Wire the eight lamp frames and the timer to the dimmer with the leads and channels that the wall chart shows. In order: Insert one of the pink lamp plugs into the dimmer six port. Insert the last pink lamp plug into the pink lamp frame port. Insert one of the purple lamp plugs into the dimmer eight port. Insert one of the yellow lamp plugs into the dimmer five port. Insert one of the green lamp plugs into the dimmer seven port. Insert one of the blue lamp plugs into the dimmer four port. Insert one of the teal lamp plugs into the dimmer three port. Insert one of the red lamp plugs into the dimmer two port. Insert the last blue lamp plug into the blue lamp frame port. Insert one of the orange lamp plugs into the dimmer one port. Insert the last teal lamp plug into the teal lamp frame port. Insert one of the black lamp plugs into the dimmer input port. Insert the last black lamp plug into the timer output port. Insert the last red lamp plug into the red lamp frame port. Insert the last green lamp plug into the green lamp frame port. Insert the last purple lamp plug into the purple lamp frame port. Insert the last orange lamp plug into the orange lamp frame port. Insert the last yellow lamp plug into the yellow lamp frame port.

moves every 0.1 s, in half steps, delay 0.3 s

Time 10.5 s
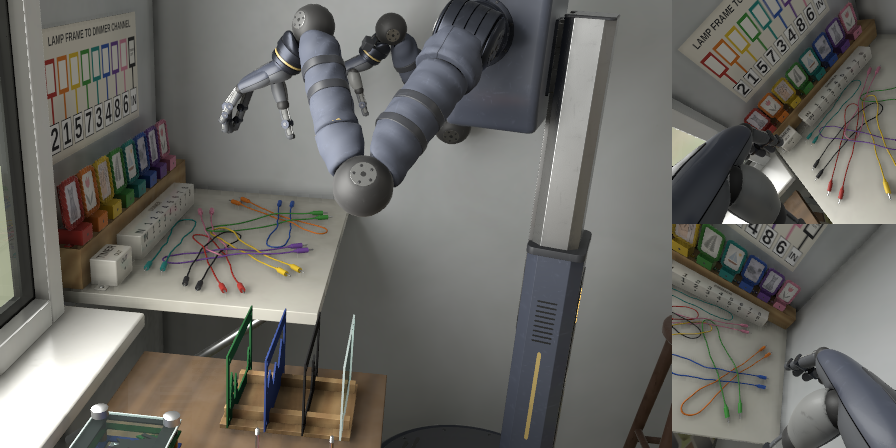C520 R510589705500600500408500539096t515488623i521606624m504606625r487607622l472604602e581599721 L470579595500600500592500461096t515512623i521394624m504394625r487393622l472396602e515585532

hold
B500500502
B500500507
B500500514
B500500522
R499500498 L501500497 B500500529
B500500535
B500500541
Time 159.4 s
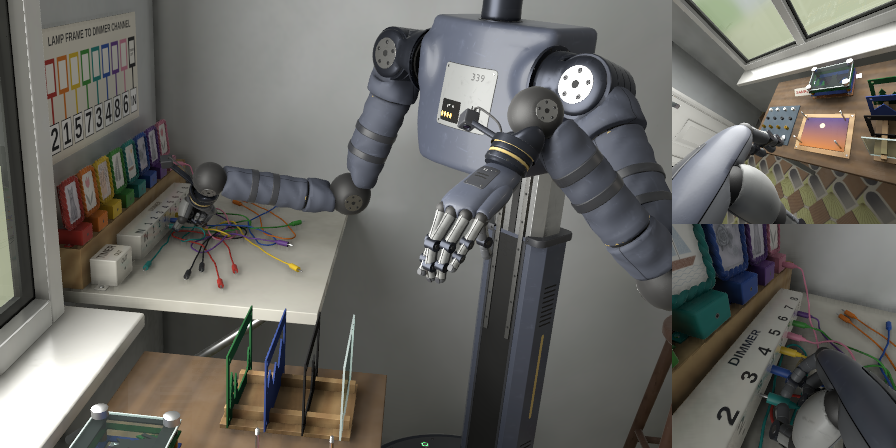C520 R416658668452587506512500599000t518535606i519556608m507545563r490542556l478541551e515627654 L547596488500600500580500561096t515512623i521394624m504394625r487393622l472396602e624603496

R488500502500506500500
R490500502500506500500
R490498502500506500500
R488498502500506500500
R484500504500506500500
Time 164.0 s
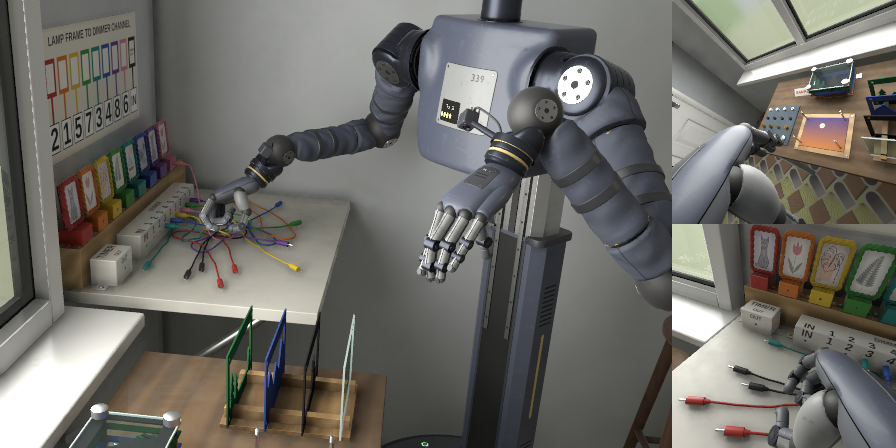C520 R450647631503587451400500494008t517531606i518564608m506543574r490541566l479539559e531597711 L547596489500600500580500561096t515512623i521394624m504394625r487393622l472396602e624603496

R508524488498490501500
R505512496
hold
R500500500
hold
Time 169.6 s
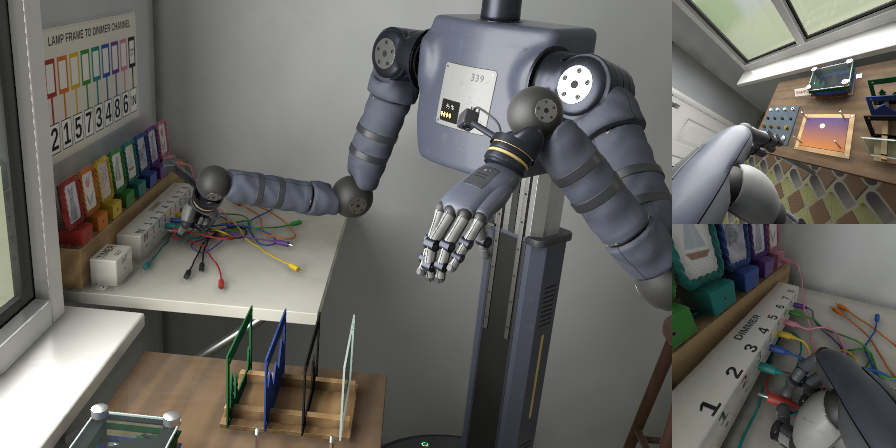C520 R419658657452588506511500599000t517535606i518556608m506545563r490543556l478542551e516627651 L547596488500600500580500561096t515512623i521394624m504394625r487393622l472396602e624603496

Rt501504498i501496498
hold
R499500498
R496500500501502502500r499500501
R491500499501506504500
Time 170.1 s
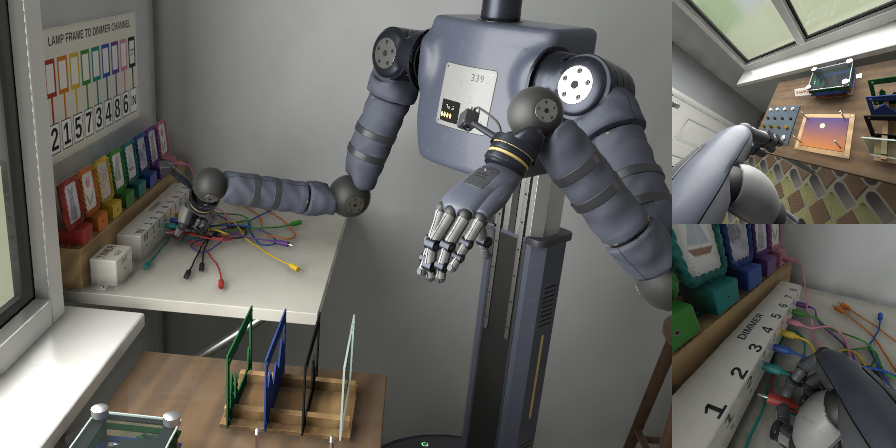C520 R418658657452588506511500599001t518535606i519557608m506545563r490543556l478542551e515627651 L547596488500600500580500561096t515512623i521394624m504394625r487393622l472396602e624603496

R487500500501506502500
R485500501
R488498502
R492500501
hold
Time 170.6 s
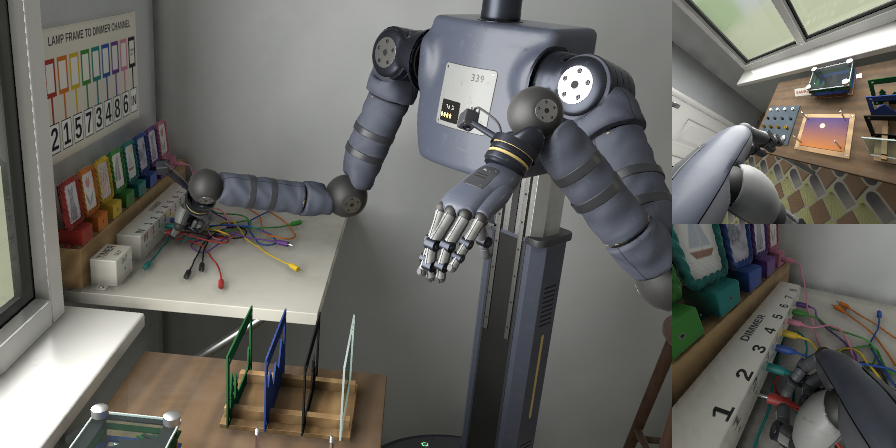C520 R415658657451587508515500599001t518535606i519557608m506545563r489543557l478542551e513626650 L547596488500600500580500561096t515512623i521394624m504394625r487393622l472396602e624603496

Rt501505498i501495497
Rt501506498i501494497r500500499
Rt501507497i501493496
Rt501509496i501491495
R496500501501502502500t502515492i503486491m500500501
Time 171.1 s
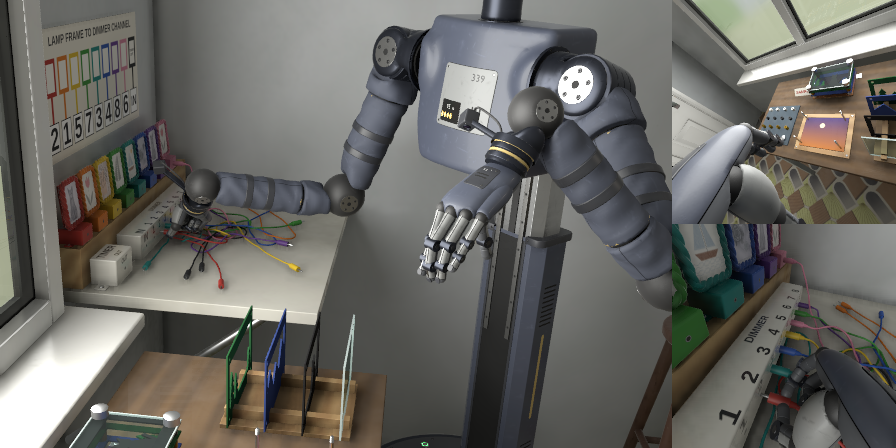C520 R415658658451587508515500599000t518535606i519557608m506545563r489543557l478542551e512626649 L547596488500600500580500561096t515512623i521394624m504394625r487393622l472396602e624603496

Rt503517490i504484489
R494500500500502500500m501500500
R491500499500504500500t503517490m500500499r500501500
R490498502498506501500
R490500502498506501500
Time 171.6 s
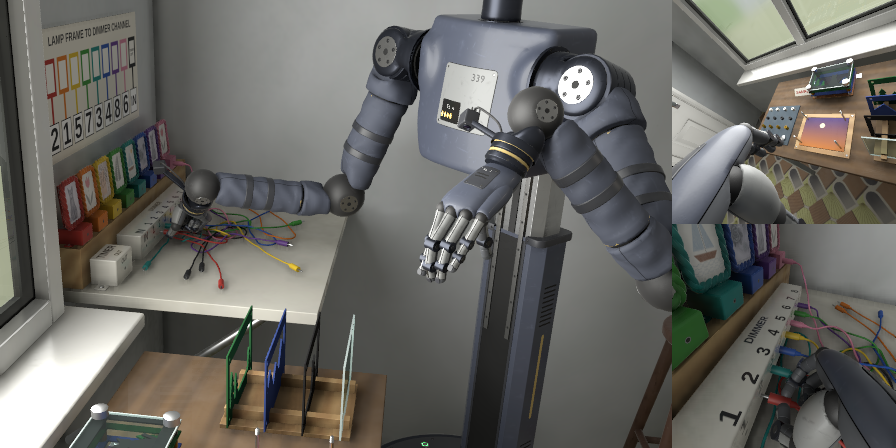C520 R415658658451587508516499599000t517536606i519557608m506545564r490542556l478542551e511626649 L547596488500600500580500561096t515512623i521394624m504394625r487393622l472396602e624603496

R492500501500506500500
R490498502500506500500
R487498500500506500500
R485500501500506500500
R484500502500508500500
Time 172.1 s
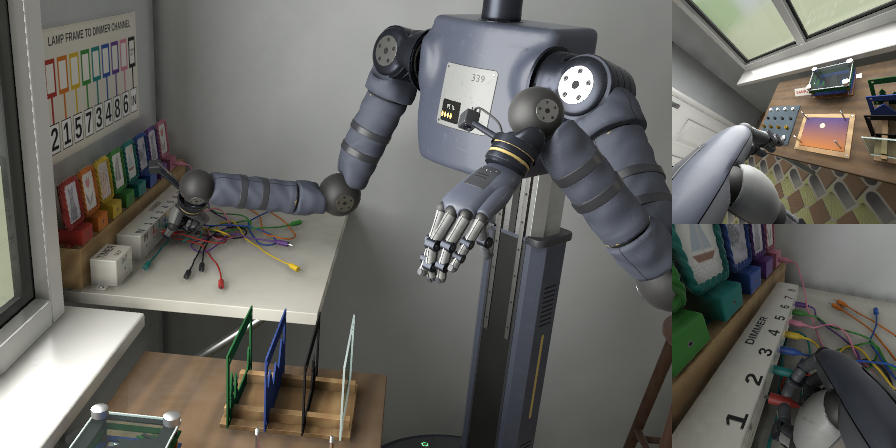C520 R413658657451587511521500598000t517536606i518557608m506545563r490543556l478542551e509625647 L547596488500600500580500561096t515512623i521394624m504394625r487393622l472396602e624603496

R480500503500508500500
R477500502
R475500503
R479500501
R477498502
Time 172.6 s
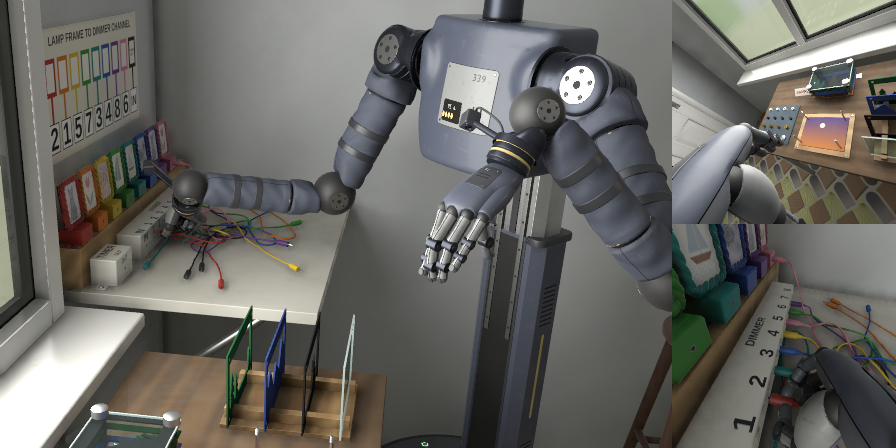C520 R412658658453587514527500596000t515536605i518557608m506545563r490543556l478542551e505624645 L547596488500600500580500561096t515512623i521394624m504394625r487393622l472396602e624603496

hold
R479500501
hold
hold
Rt503508496i502491495
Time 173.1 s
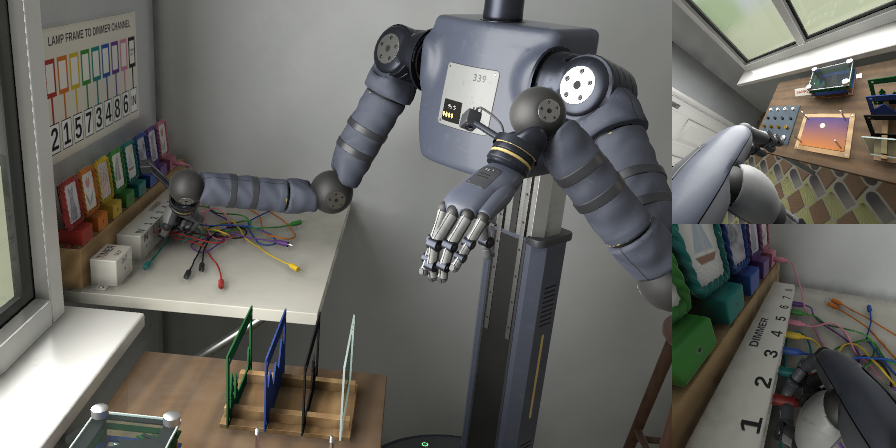C520 R411658658453587514527500596000t514537605i518557608m506545563r490543556l478542551e504623644 L547596488500600500580500560096t515512623i521394624m504394625r487393622l472396602e624603496

R485500501t500499500i500499500
R490500502t500498500i500501500
R500502500t500497501i499502500
R507502497t500496501i499503500
R510502498t500497500i500503500
Rt500499500
R504502500
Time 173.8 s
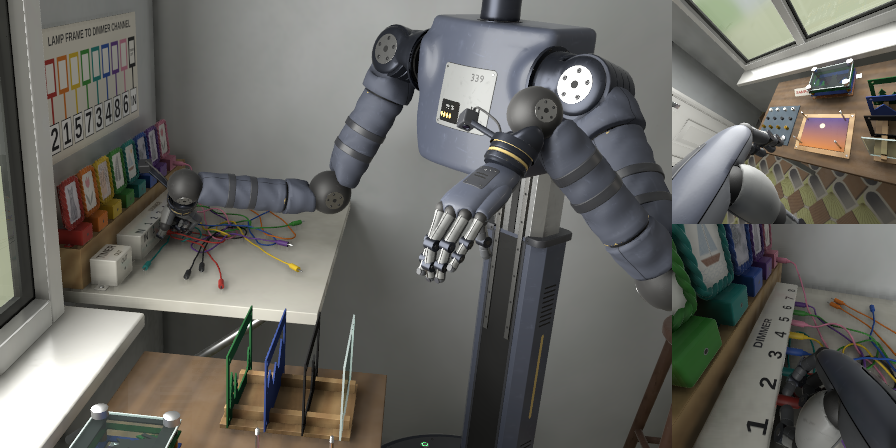C520 R410658658452587513527500596003t513534605i518560608m506545563r490543556l478542551e505624644 L546596488500600500580500561096t515512623i521394624m504394625r487393622l472396602e624603496

R504496500
R511488500
R521472505500504500500i499501500
R533458513500508500500t501500500i499501500m500499504r500499502l500499501
R547448529500514500500t503499501m500499506r500498506l500500503e520506520
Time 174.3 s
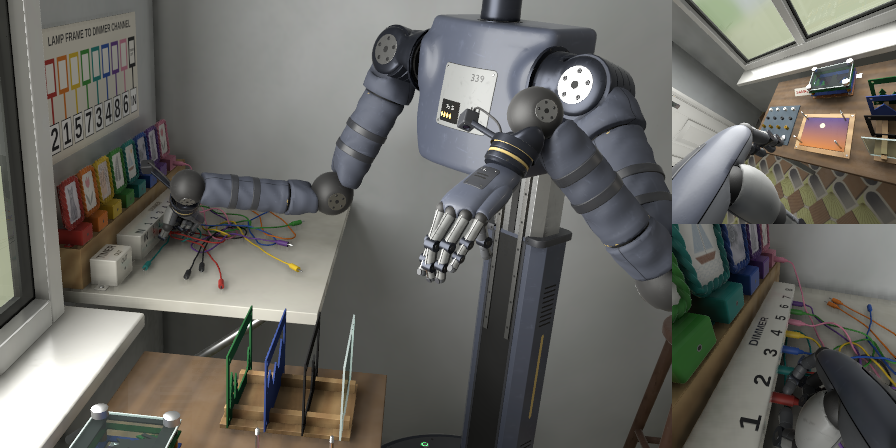C520 R412658657453587514527500596006t513533605i518562608m506545563r490543556l478542551e506624645 L547596488500600500580500561096t515512623i521394624m504394625r487393622l472396602e624603496

R558446547500520500500m500500506r500499503l500499504
R565446559500526500500t503499501m500500506r500497504l501498506
R570452566500532500500m500500505r500498504
R567470569500544500500t501499500m500499503
R562488575502554499500m500500502l500500502e500502483
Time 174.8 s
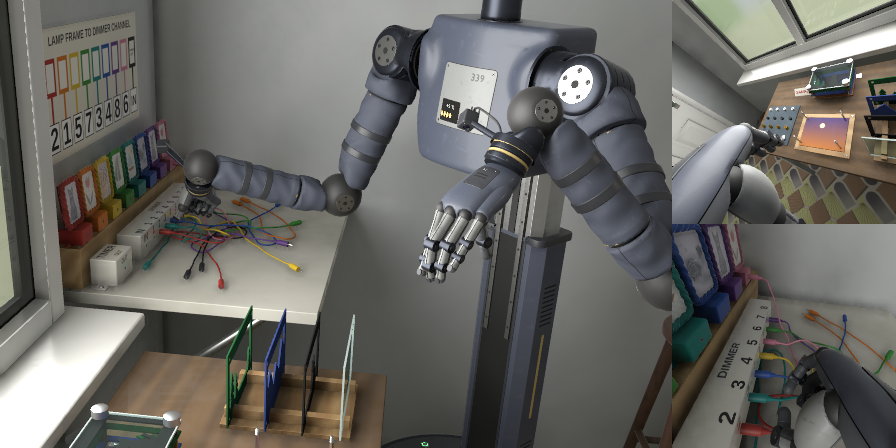C520 R424645665454587519538500592007t516532606i518563608m506544569r490541561l478541555e512626649 L547596488500600500580500561096t515512623i521394624m504394625r487393622l472396602e624603496

R559504578502562499500r500501502e488498457
R558516581500568500500e477492449
R559520583500570500500m500500501e462486456
R559520583502570499500e453480471
R559518583502570499500e444476487
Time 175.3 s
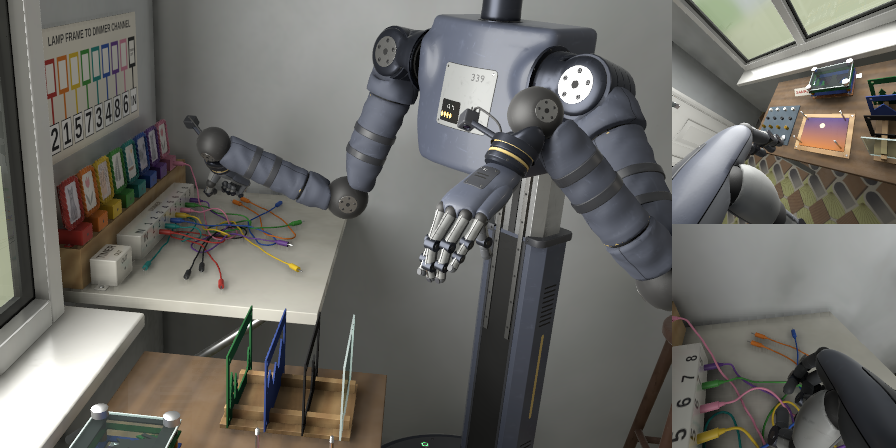C520 R442641686468587538576500565007t517531606i518563608m506543573r490540565l478539559e512626643 L547596488500600500580500561096t515512623i521394624m504394625r487393622l472396602e624603496

R557518583502570499500e438472506
R556520581502568499500e434466518
R555524578500564500500e431458522
R549530567500550500500e440462523
R539536552500532500500e456470521
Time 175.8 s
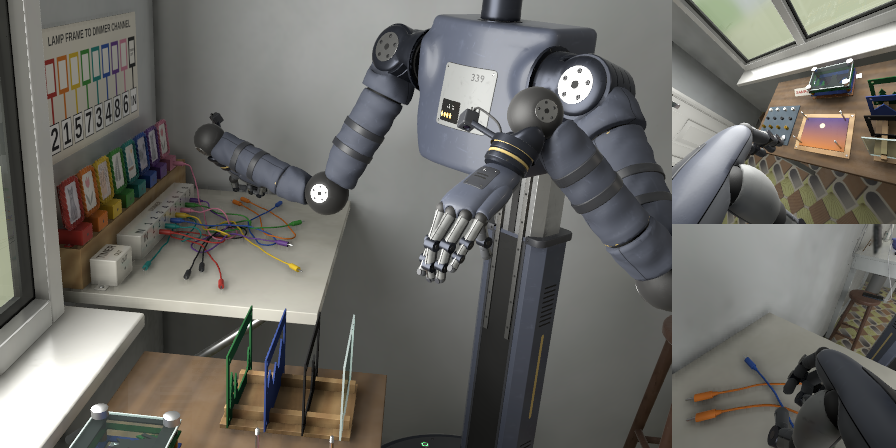C520 R459646709497587550600500505007t517531606i518563608m506543574r490540566l478539560e497620641 L547596488500600500580500561096t515512623i521394624m504394625r487393622l472396602e624603496

R525532533500518500500e475482514
R513522518e488490509
R505510507502502499500e494496502
hold
R500500500
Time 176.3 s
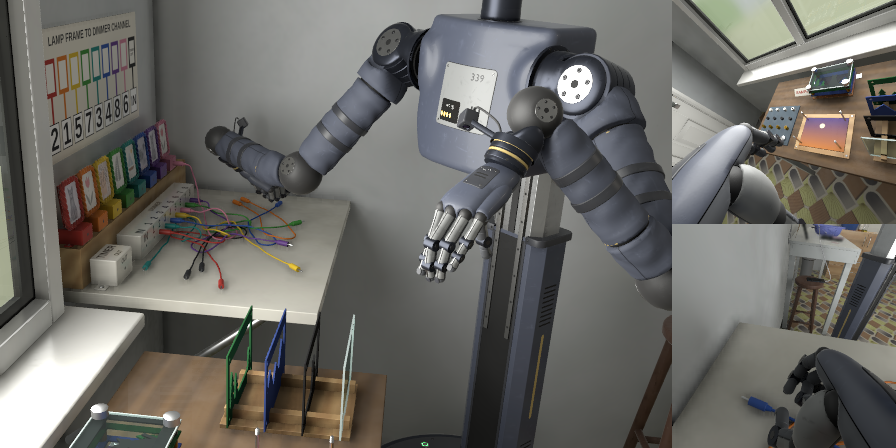C520 R470654723514587548596500471007t517531606i518563608m506543574r490540566l478539560e487613646 L547596489500600500580500561096t515512623i521394624m504394625r487393622l472396602e624603496

hold
R501502502
R502510512e492494507
R506520521500502500500e485488512
R507530523498504501500e490492519
R507532523e498498524
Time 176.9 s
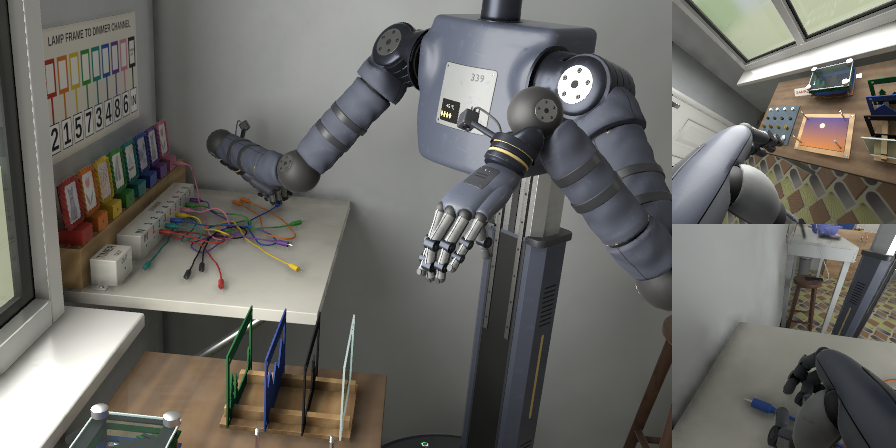C520 R470655724515586548596500471007t517531606i518563608m506543574r490540566l478539560e486612646 L547596488500600500580500561096t515512623i521394624m504394625r487393622l472396602e624603496

R506528515
R505520507
R503510501
hold
Rt500500501
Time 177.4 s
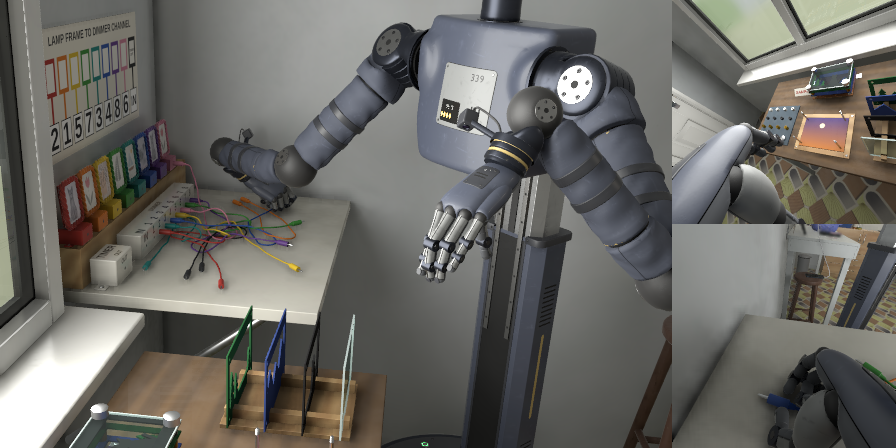C520 R472663730515587547595500469007t517531606i518563608m506543574r490540566l478539560e486611651 L547596489500600500580500561096t515512623i521394624m504394625r487393622l472396602e624603496

hold
Rt500504501i500497501
Rt500505500i501496500
Ri501495500
Ri500495500
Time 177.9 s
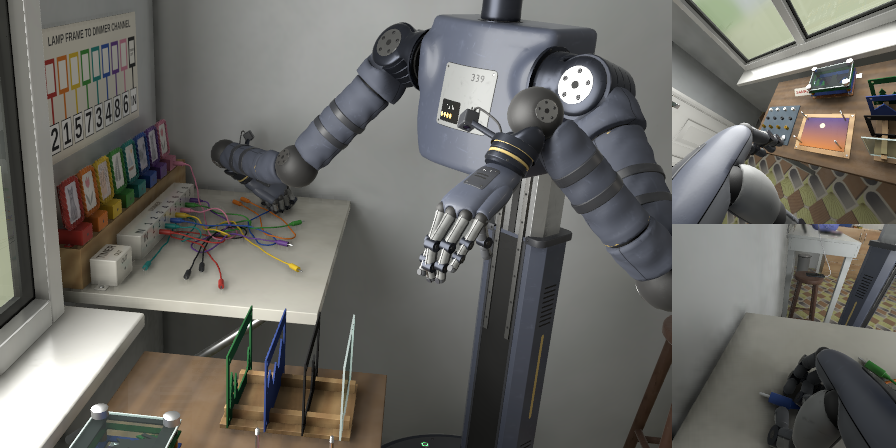C520 R472663730515587548595500469007t518531606i518563607m506543574r490540566l478539560e486611651 L547596488500600500580500561096t515512623i521394624m504394625r487393622l472396602e624603496

Rt500498500i500499500
Rt500501499i501497499m500500499r500500499l501500499
Rt500505497i501495497m500500497r500500497l501500497
Rt500507497i501494497
Ri501494497m500500497r500500497l501500497
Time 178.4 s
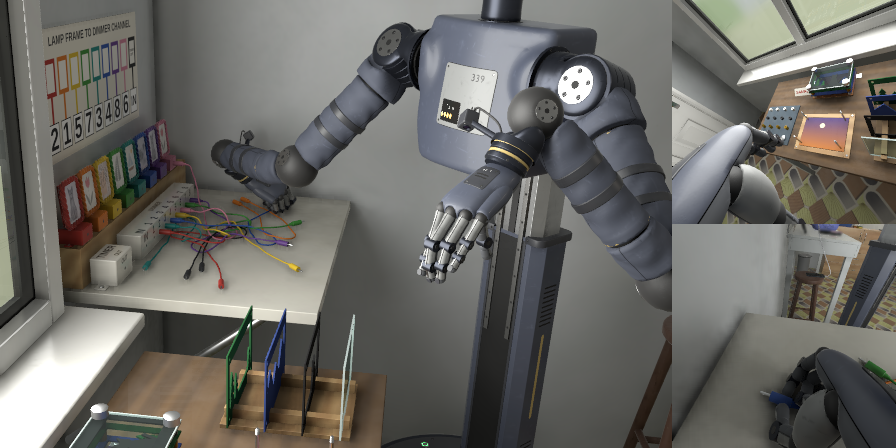C520 R472663730515587548595500469002t518534606i519558608m506543574r490540566l478539560e486611651 L547596488500600500580500561096t515512623i521394624m504394625r487393622l472396602e624603496

Rm500500497r500500497
Rm500500497l500500498
Rm500500497r500500497l500500498
hold
Rt500507497i501493497m500500497r500501497l500501498
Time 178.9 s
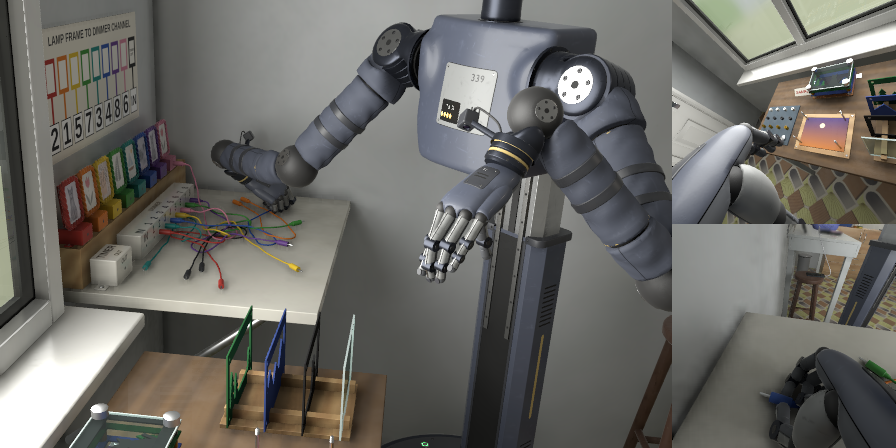C520 R472663730515587548595500469000t518535605i519557607m506543569r490540561l479539555e486611651 L547596488500600500580500561096t515512623i521394624m504394625r487393622l472396602e624603496

R499494498i501492496m500500497l500501498
R497482497500498500500t500508496r500501498l500501498
R486462492500488500500t501507497i501493497m500501498r500501499
R474446482500476500500t500504498i500495498r500501499l500501499
R458436469500458500500t500503499i500496499m500501499r500501499
R444436459500442500500t500504498i500496498r499502499
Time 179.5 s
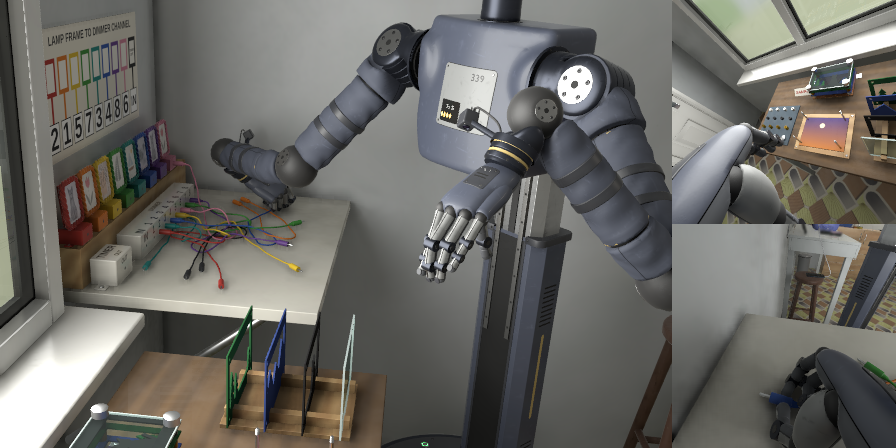C520 R471660729514587548596500471000t518536605i519557607m506543564r490541557l478541552e485611649 L547596489500600500580500561096t515512623i521394624m504394625r487393622l472396602e624603496

R436444454500434500500
R431454453500432500500t501505498i501495497
R432468455499432498500t501506497i501494496
R433480457499432498500t501507497i501493496
R431488458500432500500t501508496i501492496
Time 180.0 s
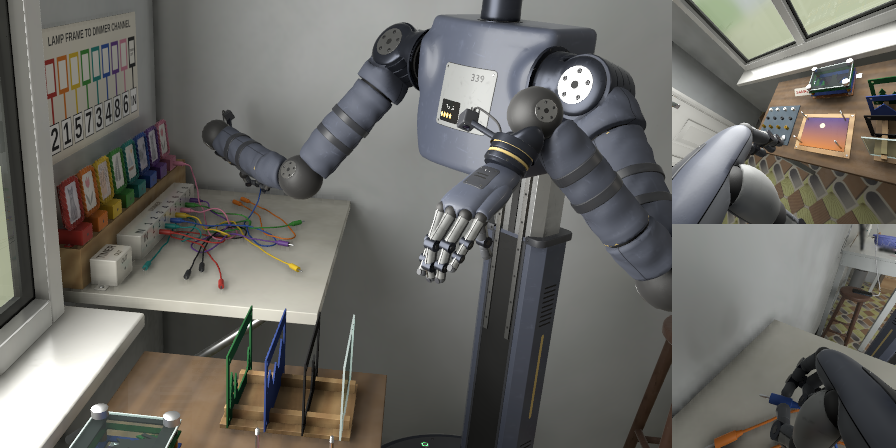C520 R456644719490587548598501519001t517535606i518557608m506545563r490543556l478542551e491614632 L547596488500600500580500561096t515512623i521394624m504394625r487393622l472396602e624603496

R430490456500432500500t501509496
R432490455500432500500
R431488458500432500500i502491495
R430490460500432500500
R430490462500436500500
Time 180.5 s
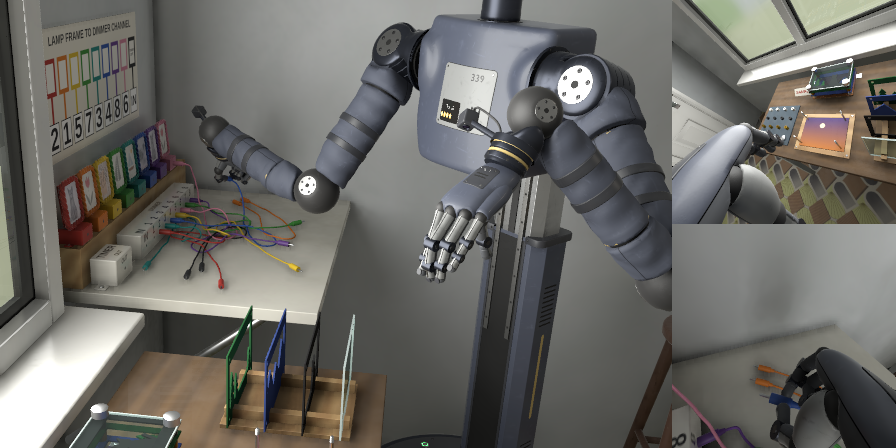C520 R437640707465588532567500574000t518536606i518557608m506545563r490543556l478542551e500618624 L547596488500600500580500561096t515512623i521394624m504394625r487393622l472396602e624603496

R431496470500448500500
R431502481498462501500
R438508494498478501500
R449508502
R467506504501498502500
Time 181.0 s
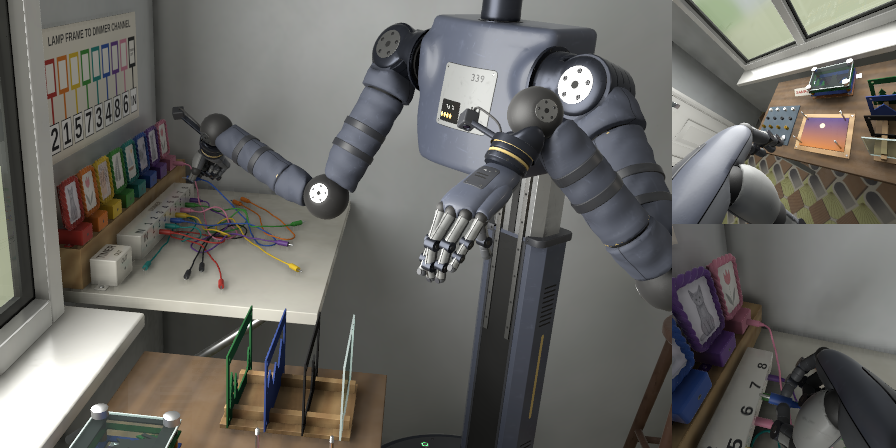C520 R417638696454588509518499598000t518536606i519557608m506545563r490543556l478542551e501619627 L547596488500600500580500561096t515512623i521394624m504394625r487393622l472396602e624603496

R482502503t501508497i501492496
Rt501505498i501495497m500501499
Rt501504499i501496498
Rt501504498m500500501
hold
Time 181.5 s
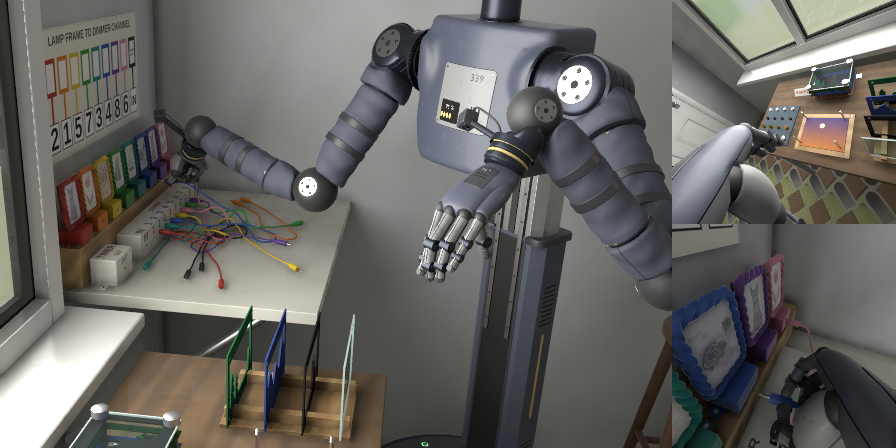C520 R407639695452588505511500599000t518536606i519557608m506545563r490543556l478542551e496617630 L547596488500600500580500561096t515512623i521394624m504394625r487393622l472396602e624603496

R498500501
R494500500500506500500
R489498500501510502500
R485498499501510502500
R485500499
